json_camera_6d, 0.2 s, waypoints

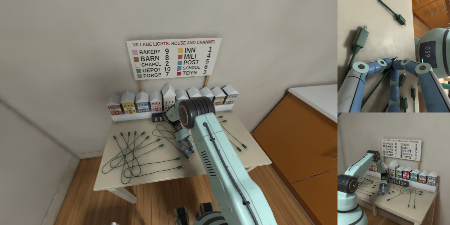R 148 239 726, 54 84 -4, -41 22 -89, 6, tips 0 -13 146, 6 3 143, -11 8 146. Base. Camera 1503, 0 -70 -71
{"arm": {"position": [0.148, 0.239, 0.726], "rotation": [0.736, -0.495, -0.462, -0.409, 0.219, -0.886], "gripper": 0.006, "thumb": [0.000, -0.013, 0.146], "index": [0.006, 0.003, 0.143], "middle": [-0.011, 0.008, 0.146]}, "base": [0.000, 0.000, 0.000]}

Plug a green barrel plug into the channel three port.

{"arm": {"position": [0.148, 0.239, 0.726], "rotation": [0.735, -0.495, -0.462, -0.409, 0.219, -0.886], "gripper": 0.000, "thumb": [0.000, -0.009, 0.144], "index": [0.007, 0.004, 0.143], "middle": [-0.009, 0.003, 0.144]}, "base": [0.000, 0.000, 0.000]}
